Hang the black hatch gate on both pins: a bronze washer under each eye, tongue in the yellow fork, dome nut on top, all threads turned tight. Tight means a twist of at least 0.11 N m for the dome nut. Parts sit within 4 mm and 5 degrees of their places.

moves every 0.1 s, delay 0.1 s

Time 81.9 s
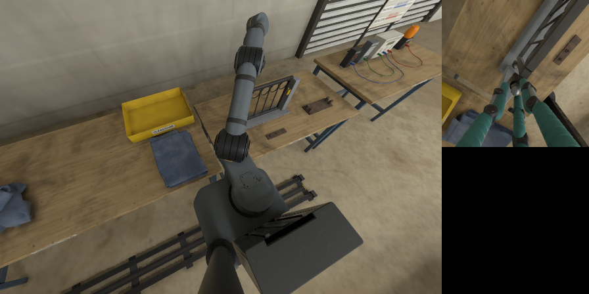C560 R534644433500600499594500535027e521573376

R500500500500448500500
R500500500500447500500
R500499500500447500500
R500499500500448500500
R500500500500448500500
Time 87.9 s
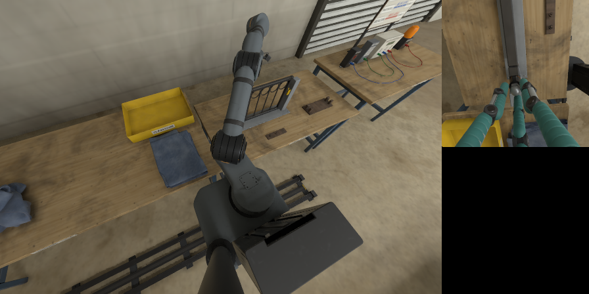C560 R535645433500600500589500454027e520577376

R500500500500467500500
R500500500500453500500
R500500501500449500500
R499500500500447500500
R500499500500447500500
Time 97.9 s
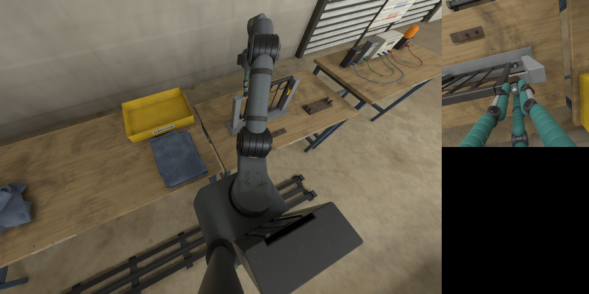C560 R535645433500600500435500424019e530564375

R500500500500554500500
R500500500500554500500
R500500500500554500500
R500500500500554500500
R500500500500554500500
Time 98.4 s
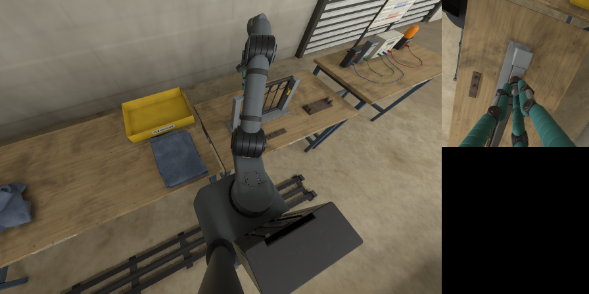C560 R535645433500600500401500517018e528565375

R500500500500554500500e492506500
R500500500500554500500
R500500500500554500500
R500500500500554500500
R500500500500554500500
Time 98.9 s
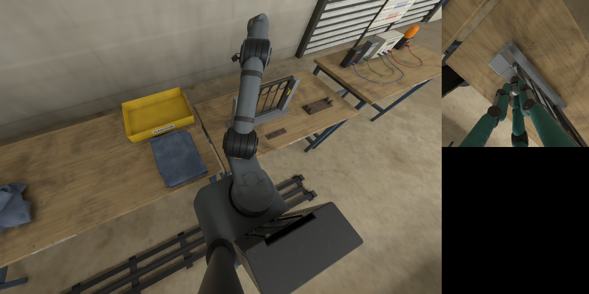C560 R535645433500600500455500589018e525568375

R500500500500554500500
R500500500500554500500
R500500500499554500500
R500500500499554500500
R500500500500553500500
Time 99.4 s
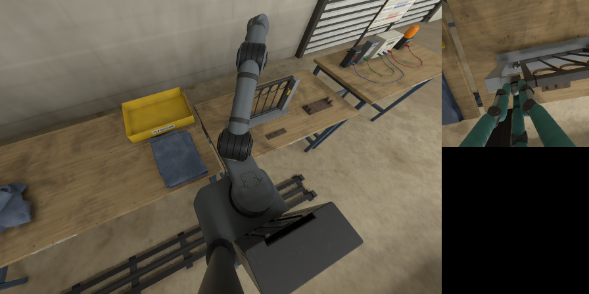C560 R535645433500600500562500578018e523571375

R500500500500550500500
R500500500500532500500
hold
R500500500500503500500
hold
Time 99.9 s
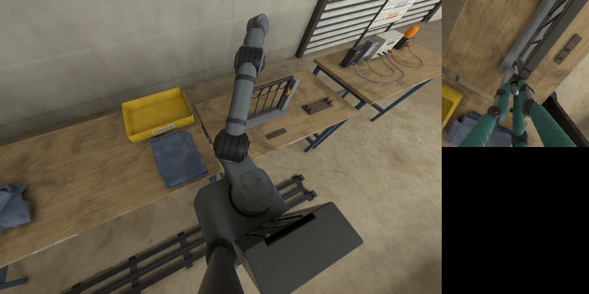C560 R535645433500600500597500523018e521573375

hold
R500500500500502500516
hold
hold
hold
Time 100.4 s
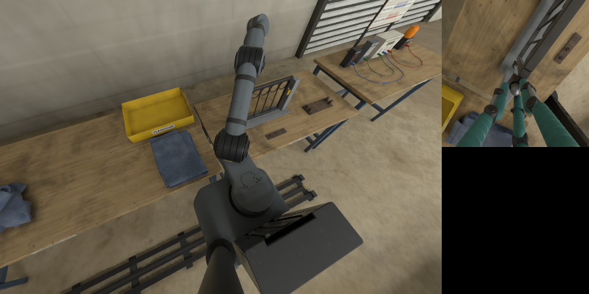C560 R535645433500600500598500521030e521573375

hold
R499496500
R500491500
R501485498
R503480494500500500516
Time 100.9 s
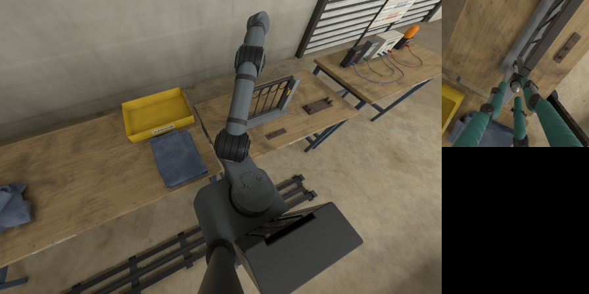C560 R535643433500600500598500521034e522573375

R506479486
R510481478
R512484473
R513487471
R510492477
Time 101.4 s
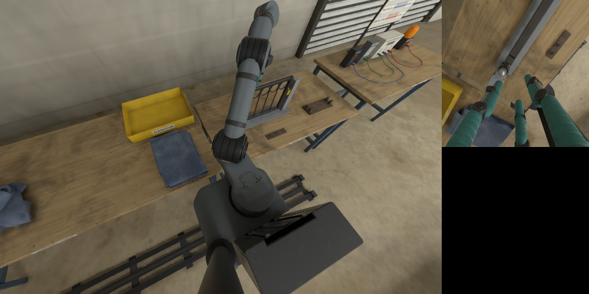C560 R540633422500600501598500521050e522564367

R506495486
R503498494
hold
hold
hold
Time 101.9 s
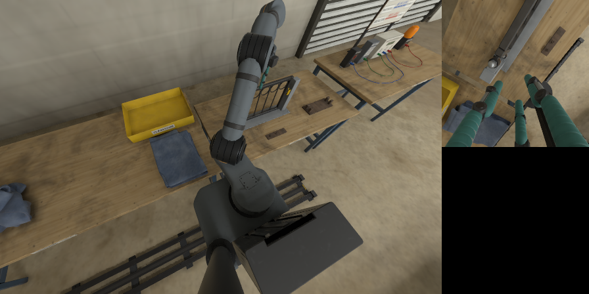C560 R542631417500600500598500521050e522559361

hold
hold
hold
hold
hold
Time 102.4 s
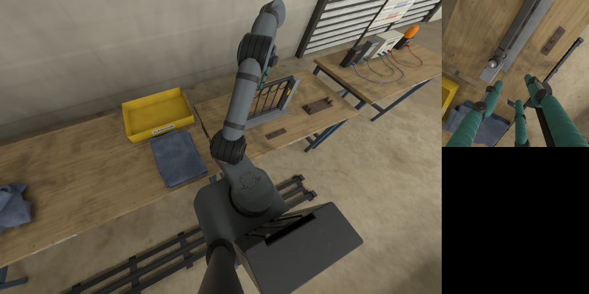C560 R542631417500600500598500521050e522559362

hold
hold
